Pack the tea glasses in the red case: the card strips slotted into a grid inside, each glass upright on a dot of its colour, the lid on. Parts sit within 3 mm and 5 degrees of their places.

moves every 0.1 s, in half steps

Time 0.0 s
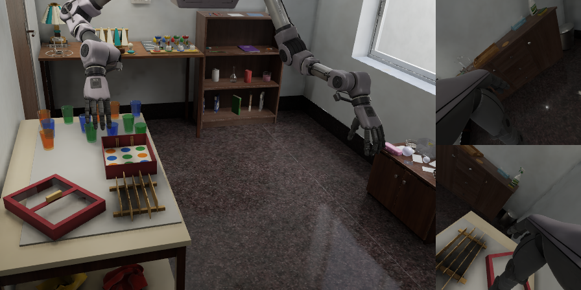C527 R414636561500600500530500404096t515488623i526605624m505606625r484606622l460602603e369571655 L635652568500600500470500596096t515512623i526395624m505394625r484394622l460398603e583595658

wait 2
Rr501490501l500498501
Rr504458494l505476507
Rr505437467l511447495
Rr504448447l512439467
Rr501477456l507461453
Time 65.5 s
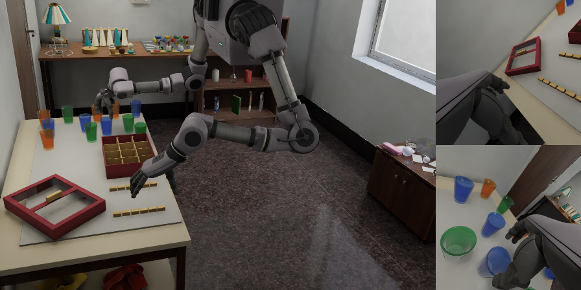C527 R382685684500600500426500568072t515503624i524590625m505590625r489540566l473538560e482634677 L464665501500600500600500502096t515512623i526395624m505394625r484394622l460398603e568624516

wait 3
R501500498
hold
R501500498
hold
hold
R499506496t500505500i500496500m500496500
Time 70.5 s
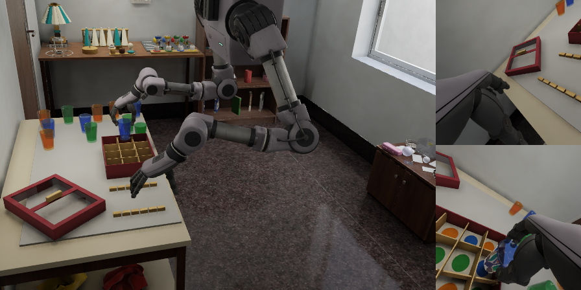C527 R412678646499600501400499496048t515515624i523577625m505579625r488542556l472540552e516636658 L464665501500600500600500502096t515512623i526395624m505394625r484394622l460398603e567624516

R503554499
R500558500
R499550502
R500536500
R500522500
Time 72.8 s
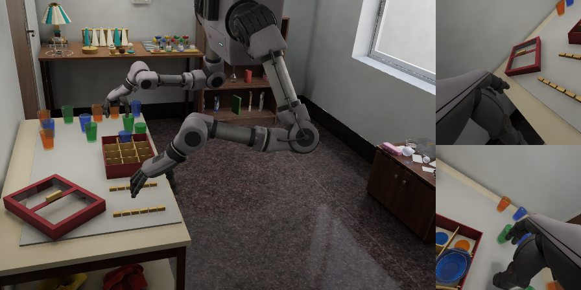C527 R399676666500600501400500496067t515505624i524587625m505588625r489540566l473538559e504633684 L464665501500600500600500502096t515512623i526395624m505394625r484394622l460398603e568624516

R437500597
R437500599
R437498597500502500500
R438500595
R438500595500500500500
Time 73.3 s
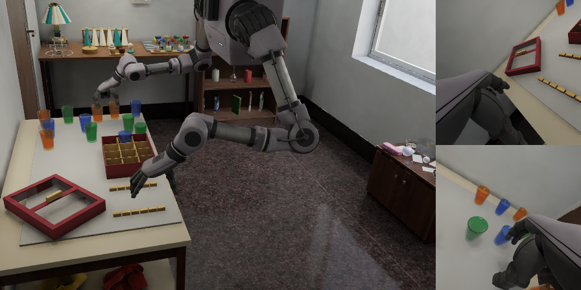C527 R383677691500600500400500497067t515505624i524587625m505588625r489540566l473538559e489621706 L464665501500600500600500502096t515512623i526395624m505394625r484394622l460398603e568624516

R437500597
R438498595
R438500595
R439502591
R446518583
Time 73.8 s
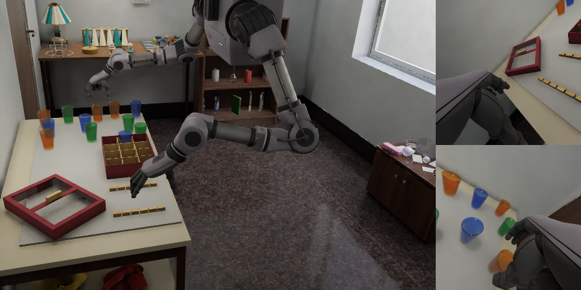C527 R367677716500600500400500496067t515505624i524587625m505588625r489540566l473538559e472613710 L464665501500600500600500502096t515512623i526395624m505394625r484394622l460398603e568624516

R460532562
R478540533
R492536510
R501522498
hold
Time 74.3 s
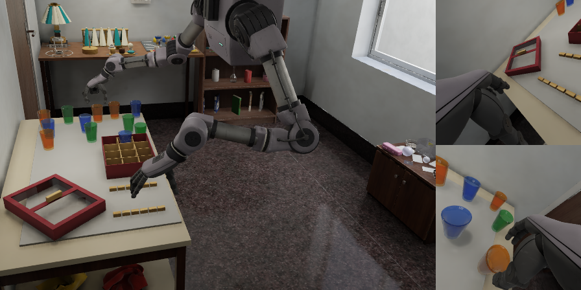C527 R363684722500600500400500496067t515505624i524587625m505588625r489540566l473538559e462614703 L464665501500600500600500502096t515512623i526395624m505394625r484394622l460398603e568624516

R500500500500500500500
hold
hold
R501508496t500503500i500497500m500498500
R502516494t500506500i499494500m500495500
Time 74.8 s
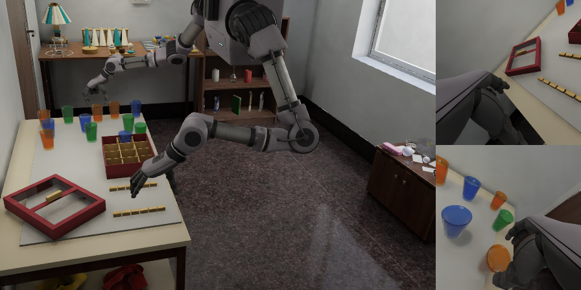C527 R363685722500600500400500496065t515507624i524586625m505587625r489540566l473538559e462614703 L464665501500600500600500502096t515512623i526395624m505394625r484394622l460398603e567624516

R502528494
R501534496t500505500i499495500m500495500
R501532498t500505500i500495500m500495500
R500524500i500495500m500495500
R500512500t500499500i500495500m500495500
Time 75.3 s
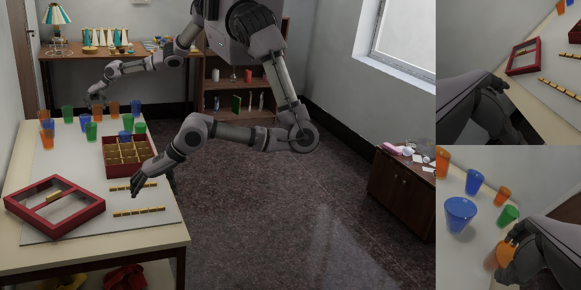C527 R363692721500600500400500496051t515512624i523579625m505579625r489540566l473538559e459616699 L464665501500600500600500502096t515512623i526395624m505394625r484394622l460398603e568624516

Rt500499500i500501500m500498500
Rt500506500i500499500
Rt500513499i500497500m500497499r500500497l500500498
Rt501517498i499493499m500495498
Rt501514498m500494498r500500497l500500497
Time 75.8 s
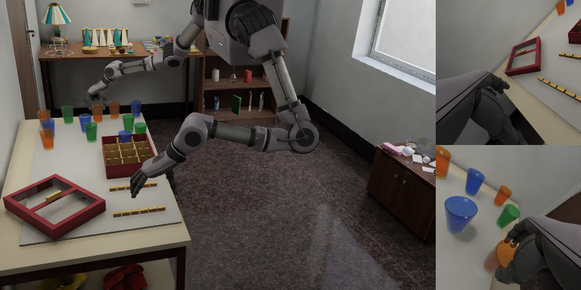C527 R363692721500600500400500496049t515515624i523578625m505578625r489540563l473538557e459616698 L464665501500600500600500502096t515512623i526395624m505394625r484394622l460398603e567624516

Rt501515498i499491499m500491498r500500497
R498498499l500500498
R498488499r500500497l500500498
R500472500i499492499m500492499r500501497l500500498
R499444502
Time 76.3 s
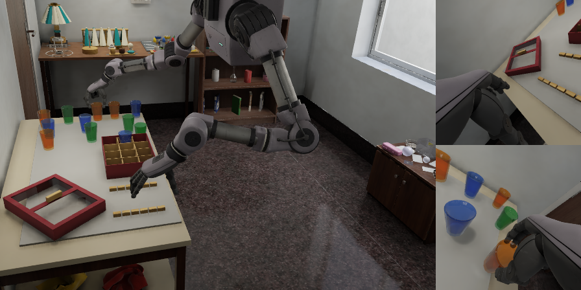C527 R363689721500600500400500496048t515514624i523577625m505578625r489541559l473538554e460615700 L464665501500600500600500502096t515512623i526395624m505394625r484394622l460398603e568624516

R500420500r500501497l500501498
R501398498
R506396487500494500500
R519424456500482500500r500501499l500501498
R532458420498470499500
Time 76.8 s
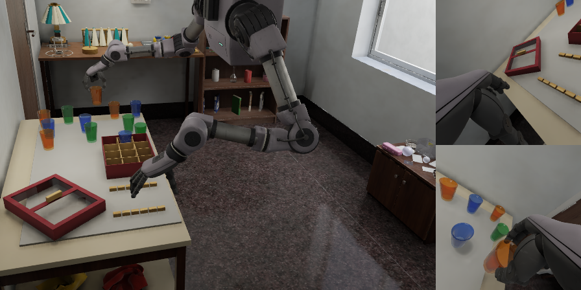C527 R365667715500600501401500489048t515514624i523577625m505578626r488542556l472539552e470608714 L464665501500600500600500502096t515512623i526395624m505394625r484394622l460398603e568624516

R543488400498464499500
R544496395498460499500
R544500397498460499500
R541502398498460499500
R543502394498460499500
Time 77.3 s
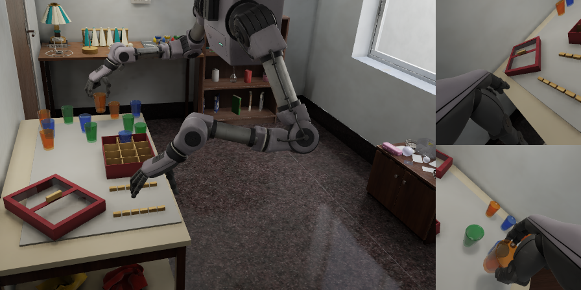C527 R377666688499600501410500455048t515514624i523577625m505578626r488542556l472540551e477609716 L464665501500600500600500502096t515512623i526395624m505394625r484394622l460398603e567624516

R544500395498460499500
R544500397498460499500
R541500398499460497500
R540500395500460500500
R542500396500462500500
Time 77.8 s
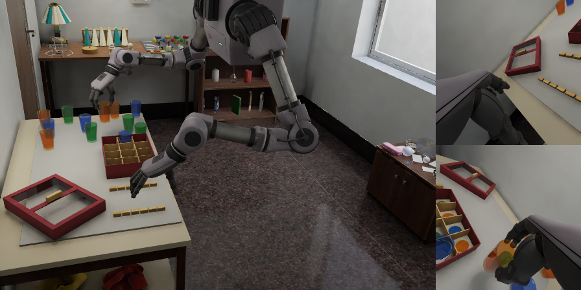C527 R388666662499600501431500427048t515514624i523577625m505578626r488542556l472540551e481620705 L464665501500600500600500502096t515512623i526395624m505394625r484394622l460398603e567624516

R543500399498462499500
R541504400499462497500
R531524422501470498500
R521544446498480499500
R513550473498490499500
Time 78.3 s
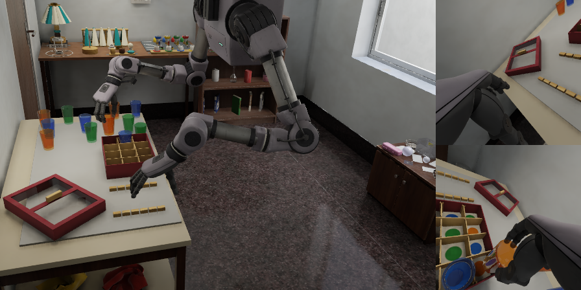C527 R396672642500600500453500412048t515514624i523577625m505578626r488542556l472540551e483632685 L464665501500600500600500502096t515512623i526395624m505394625r484394622l460398603e567624516

R504538493
R499520502
hold
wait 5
R500498500t502515498r500501500l500501500
hold
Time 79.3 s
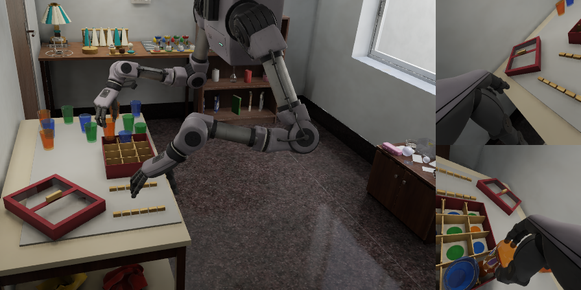C527 R397676641500600500453500412048t515514624i523577625m505578626r488542556l472540551e484633682 L464665501500600500600500502096t515512623i526395624m505394625r484394622l460398603e568624516

hold
hold
R500508500501500503500
R502522501
R503540499501498503500
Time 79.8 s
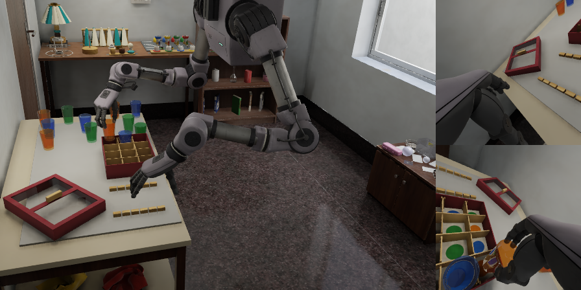C527 R397677641499600500453500412048t516514624i523577625m505578626r488543556l472541551e485633681 L464665501500600500600500502096t515512623i526395624m505394625r484394622l460398603e567624516

R502554501
R500556500
R500550500
R500538500
R500524500
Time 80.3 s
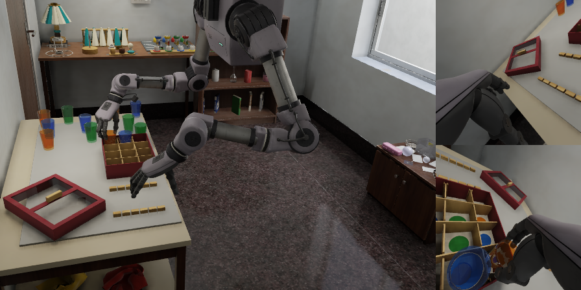C527 R397690641498600501454500411048t516514624i523577625m505578626r488543556l472541551e486635677 L464665501500600500600500502096t515512623i526395624m505394625r484394622l460398603e567624516

hold
R500502500
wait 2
R500504500t500512499i500494500m500495499
Rt500504500i500498500m500498500
Rt500499500i500501500m500501500
R502504501
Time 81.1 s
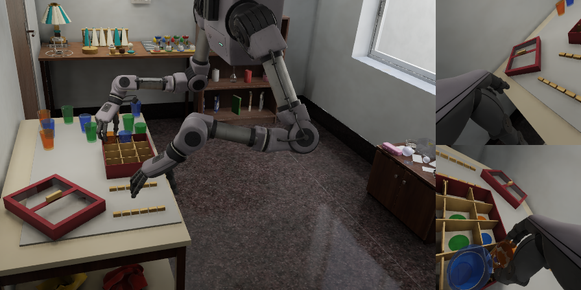C527 R397692641498600501454500411051t516512624i523578625m505578626r488543556l472541551e486635677 L464665501500600500600500502096t515512623i526395624m505394625r484394622l460398603e568624516

Ri500501500m500501500
R500500500t500499500i500501500m500501500
R500488500t500497500i500503500m500503500
R500474500t500493500i501507500m500507500r500499503l500499502
R499448502t500493500i501508500m500508500r500499505l501498505
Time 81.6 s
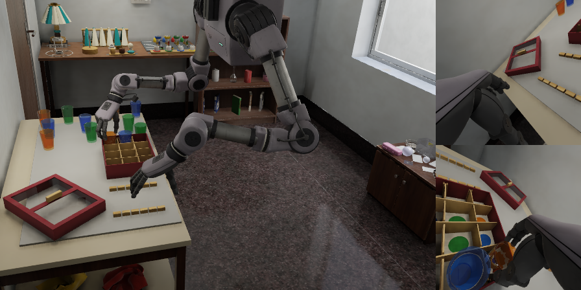C527 R397688641498600501453500411061t516508624i524583625m505584626r488542557l472540552e486635677 L464665501500600500600500502096t515512623i526395624m505394625r484394622l460398603e568624516

R493430508500502500500t499496500r500499505l501497505
R473434531500510500500r500499505l500498506
R453454558499520497500r500499505
R438478576499524497500r500499504l500500503
R429492584500526500500
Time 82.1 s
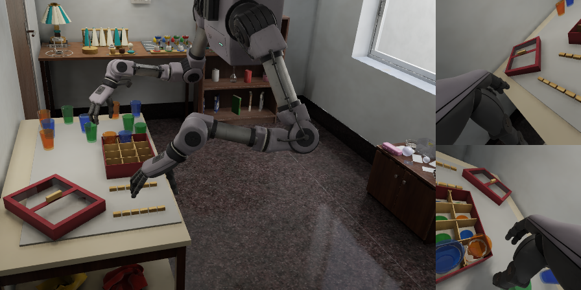C527 R387676654499600501442500419067t515505624i524587625m505588626r489541565l473537559e480629689 L464665501500600500600500502096t515512623i526395624m505394625r484394622l460398603e568624516

R429500584500526500500r500499501
R428500585500528500500
R428500587500528500500
R431500584500526500500
R432500582500526500500
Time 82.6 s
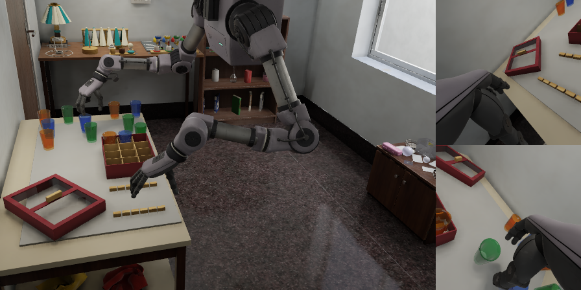C527 R368676676500600500424500435067t515505624i524587625m505588626r489540566l473538559e467622695 L464665501500600500600500502096t515512623i526395624m505394625r484394622l460398603e568624516

R432502580500526500500
R443518569502522501500
R457534553502518501500
R479540525
R494534506
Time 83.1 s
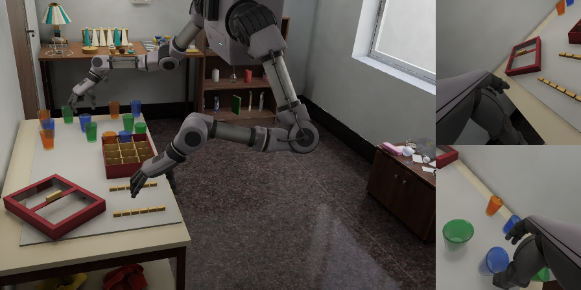C527 R357682689500600500415500447067t515505624i524587625m505588626r489540566l473538559e455617692 L464665501500600500600500502096t515512623i526395624m505394625r484394622l460398603e568624516

R501520498
R501508498
hold
hold
R500508500t500502500i500498500m500498500
R500518500t500505500i500495500m500495500
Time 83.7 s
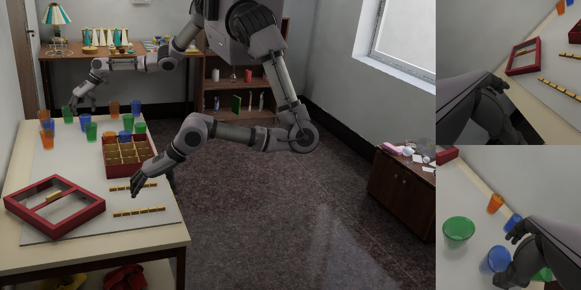C527 R357685689500600500415500447067t515506624i524587625m505587626r489540566l473538559e454617690 L464665501500600500600500502096t515512623i526395624m505394625r484394622l460398603e567624516

R500528500t500505500
R500534500t500505500i500495500m500495500
R500530500t500505500i500495500m500495500
R500522500i500495500m500495500
R500512500t500504500i500495500m500494500
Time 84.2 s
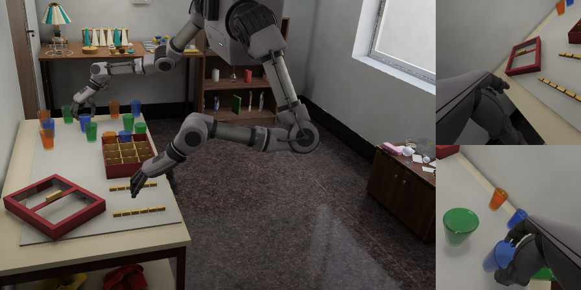C527 R357692689500600500415500447052t515512624i523579625m505579626r489540566l473538559e451617687 L464665501500600500600500502096t515512623i526395624m505394625r484394622l460398603e568624516

Rt500499500i500499500m500494500
Rt500503500i500499500m500499499
Rt501510499i500497499m500497498r500500498l500500498
Rt501516498i500494499m500495498r500500497
Ri500493499l500500497
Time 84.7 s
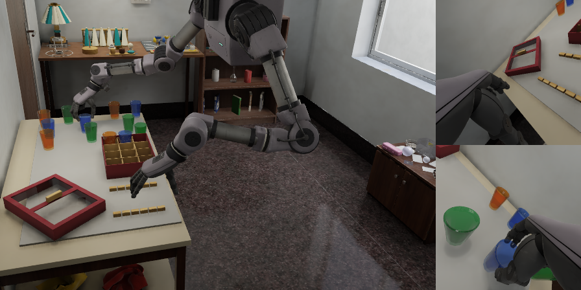C527 R357692689500600500415500447049t515514624i523578625m505578625r489540564l473538558e451617686 L464665501500600500600500502096t515512623i526395624m505394625r484394622l460398603e567624516

Rt501515498i499492499m500492498r500500497
R500498500r500500497l500500498
R500486500l500500498
R499470502m500492499r500500497l500500498
R499440502
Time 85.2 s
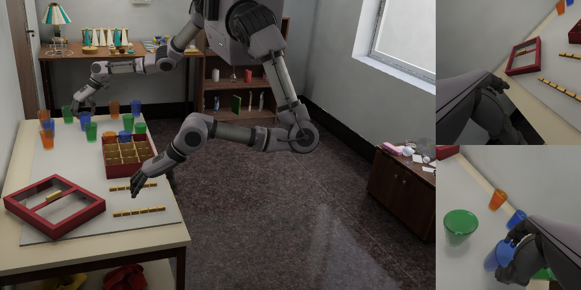C527 R357688689500600500415500447049t515514624i523578625m505578625r489540559l473538554e452618688 L464665501500600500600500502096t515512623i526395624m505394625r484394622l460398603e568624516

R498412499r500501497l500501498
R504396495
R515396486500496500500
R545428462498486499500r500501499l500501498
R572466438498478499500
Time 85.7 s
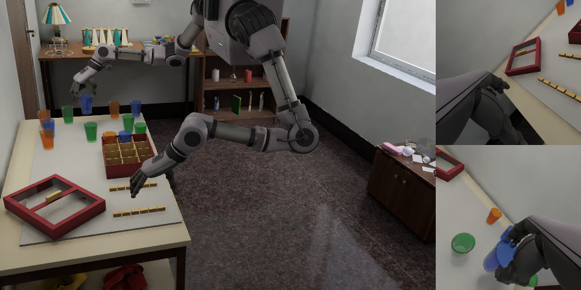C527 R363666684500600501419500442049t515514624i523578625m505578625r488541557l473539552e461616700 L463665501500600500600500502096t515512623i526395624m505394625r484394622l460398603e568624516

R587494424498476499500
R588500422498476499500t500515498r500501499l500501499
R588500422498474499500
R590502423498474499500
R590502423499474497500
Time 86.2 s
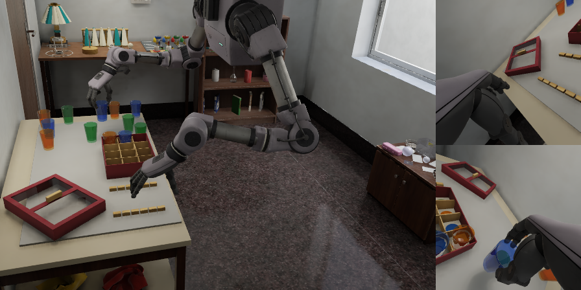C527 R386666664499600501433500425049t514514624i523578625m505578625r488543556l472540551e478619705 L464665501500600500600500502096t515512623i526395624m505394625r484394622l460398603e567624516

R590502421499474497500
R589502420498474499500
R590502421498474499500
R590502423499474497500
R590500421499474497500
